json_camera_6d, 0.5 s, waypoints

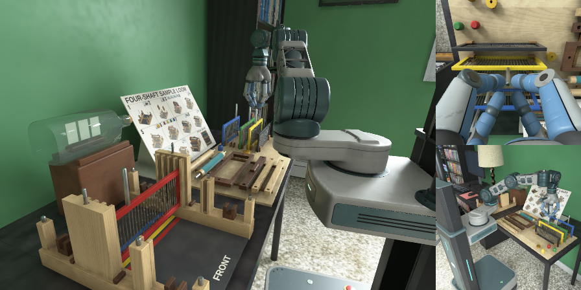R 170 -182 1090, -2 94 33, -93 10 -36, 19, tips 0 -19 158, 19 0 158, 0 19 158, -19 0 157. Base. Camera 388, 2 -94 -33
{"arm": {"position": [0.170, -0.182, 1.090], "rotation": [0.371, 0.318, -0.873, -0.928, 0.103, -0.357], "gripper": 0.019, "thumb": [0.000, -0.019, 0.158], "index": [0.019, 0.000, 0.158], "middle": [0.000, 0.019, 0.158], "ring": [-0.019, 0.000, 0.157]}, "base": [0.000, 0.000, 0.000]}

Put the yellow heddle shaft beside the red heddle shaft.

{"arm": {"position": [0.170, -0.165, 1.095], "rotation": [0.371, 0.318, -0.873, -0.928, 0.104, -0.357], "gripper": 0.019, "thumb": [0.000, -0.019, 0.158], "index": [0.019, 0.000, 0.158], "middle": [0.000, 0.019, 0.158], "ring": [-0.019, 0.000, 0.157]}, "base": [0.000, 0.000, 0.000]}
